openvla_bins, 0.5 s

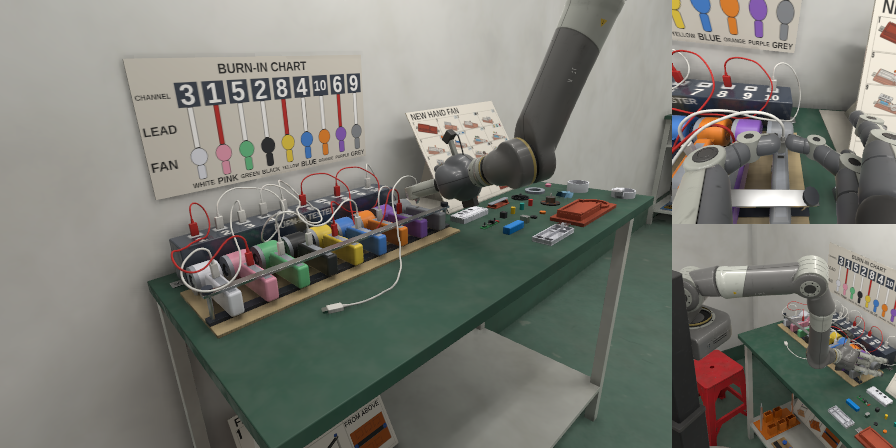R 198 -84 931, -50 10 86, 81 -30 51, 5, tips 0 -16 158, 30 94 176, 0 12 161, -30 95 177. Base. Camera 341, -7 -94 -33

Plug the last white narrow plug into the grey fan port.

128 130 128 128 133 130 0 128 128 128 128 128 128 128 128 128 128 128 128 128 128 128
